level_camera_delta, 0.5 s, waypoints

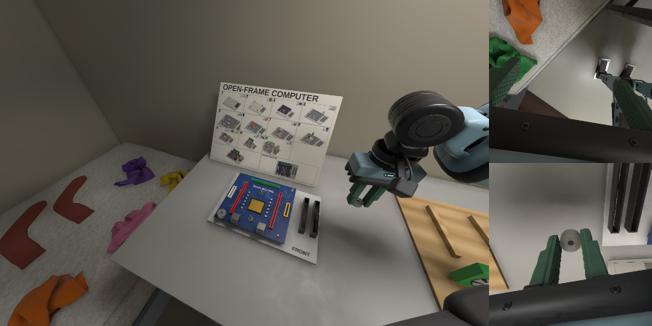R 275 324 236, 0 100 -1, -98 0 21, 24. L -491 338 54, 0 100 -1, 99 0 17, 110. Base. Camera 441, 0 66 75, 100 0 0

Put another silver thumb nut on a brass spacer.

R383519598501436501494 L500500500500500500500 B500500500
